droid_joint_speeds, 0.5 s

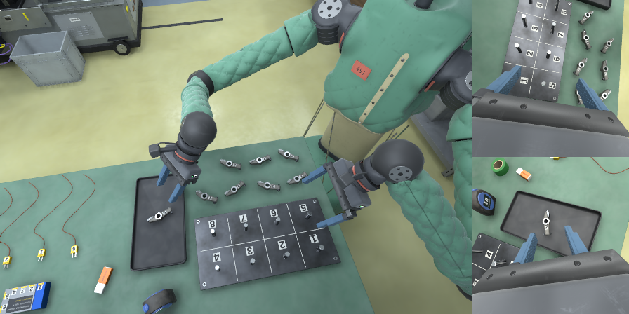R joints 59 34 -44 108 -145 98 51, 884 -187 96, 65 -5 -76, -9 -100 -1, 56. L joints 52 39 -35 135 -118 101 33, 639 124 130, 48 -35 -80, -58 -81 0, 110. Torso joints 524. Camera 938 152 723, -36 -38 -85, -71 70 -1

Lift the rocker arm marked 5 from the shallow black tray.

[0.13, 0.01, -0.23, -0.10, 0.06, -0.04, 0.17, 0.49, 0.03, 0.01, -0.10, -0.01, -0.01, -0.03, 0.04, 0.00, 0.001]
